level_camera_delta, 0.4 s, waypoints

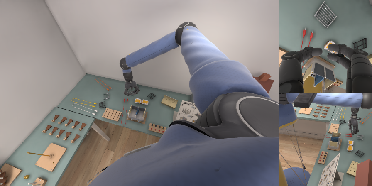R -72 818 612, 9 100 -2, 94 -8 34, 14, tips 0 -20 158, 15 16 159, -15 16 159. Base. Camera 934, 0 80 61, 100 0 0

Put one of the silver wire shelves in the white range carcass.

R453553578504554495499t500502500i500501501m500501501 B500500500
